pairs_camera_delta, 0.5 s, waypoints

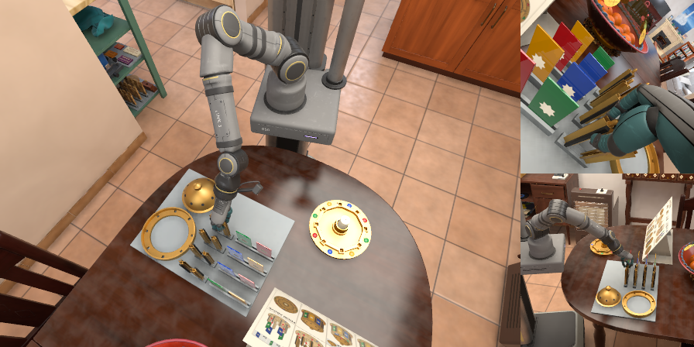R -106 150 836, 2 49 87, -49 77 -42, 6, tips 13 26 104, 13 52 106, 5 37 62. Base. Camera 918, -2 -49 -87

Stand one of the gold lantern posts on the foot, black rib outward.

position x=+0 y=-1 z=-1 grip=-6 thumb thumb_x=+1 thumb_y=+5 thumb_z=-2 index index_x=+1 index_y=-8 index_z=-2 middle middle_x=+0 middle_y=+0 middle_z=-3
